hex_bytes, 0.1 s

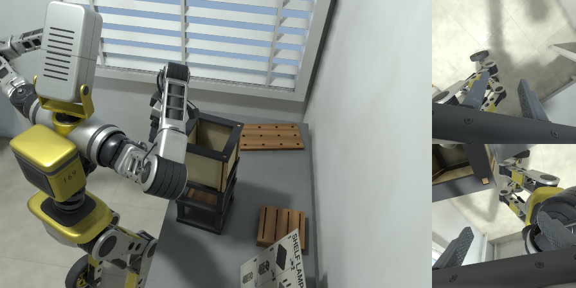R -129 757 826, -25 96 12, -33 3 -94, 100. L -504 890 1226, -1 100 -1, 90 1 44, 46. Base. Camera 1245, 3 70 71, 100 -5 0

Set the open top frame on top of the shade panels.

7DB8067F7800800800167800800800800800800961800800800
